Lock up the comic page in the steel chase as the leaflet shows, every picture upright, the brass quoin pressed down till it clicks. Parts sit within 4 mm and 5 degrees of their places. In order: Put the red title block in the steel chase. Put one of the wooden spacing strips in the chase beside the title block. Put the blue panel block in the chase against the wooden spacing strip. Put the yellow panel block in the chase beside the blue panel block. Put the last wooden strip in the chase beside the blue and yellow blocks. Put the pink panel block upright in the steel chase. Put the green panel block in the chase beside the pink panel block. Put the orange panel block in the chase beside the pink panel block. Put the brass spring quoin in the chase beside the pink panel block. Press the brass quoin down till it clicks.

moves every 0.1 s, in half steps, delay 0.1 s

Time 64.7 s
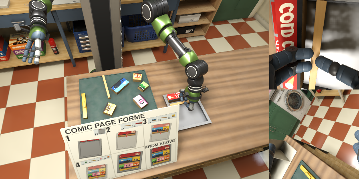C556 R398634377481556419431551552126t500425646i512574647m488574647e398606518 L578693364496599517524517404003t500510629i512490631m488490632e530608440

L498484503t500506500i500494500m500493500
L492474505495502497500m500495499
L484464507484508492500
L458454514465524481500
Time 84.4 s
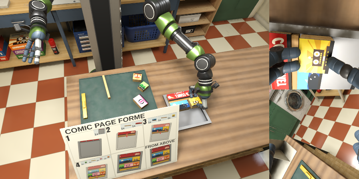C556 R398634377481556419431551552126t500425646i512574647m488574647e398607518 L591688363501600499525499403038t500527629i512472631m488472631e533608444

L496508502
L498512503
L499514502
L499512502
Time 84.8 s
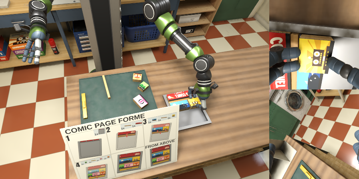C556 R398634377481556419431551552126t500425646i512574647m488574647e398607518 L591689363501600499525499403038t500527629i512472631m488472631e533608444

L499508502
L499504506
L498500508
L496498510
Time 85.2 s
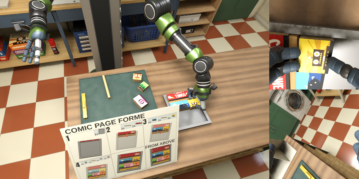C556 R398634377481556419431551552126t500425646i512574647m488574647e398607518 L591692363501600499525499403038t500527629i512472631m488472631e533608443

L496496510
hold
hold
hold
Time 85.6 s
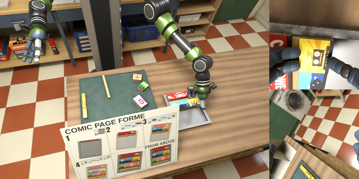C556 R398634377481556419431551552126t500425646i512574647m488574647e398607518 L591692364501600499525498403038t500527629i512473631m488473631e533608444

Lt500494498i500504499m500504499
L498496503t500499500i500500501m500500501
L498494503t500502500i500498500m500498500
L498494503t500503500i500497500m500497500
L498490503t500505500i500495500m500495500
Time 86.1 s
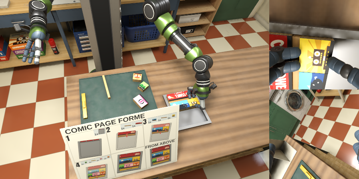C556 R398634377481556419431551552126t500425646i512574647m488574647e398606518 L590692364501600499525499403038t500528629i512473631m488472631e533608444

L499484502
L499476502
L499470502
L497468501
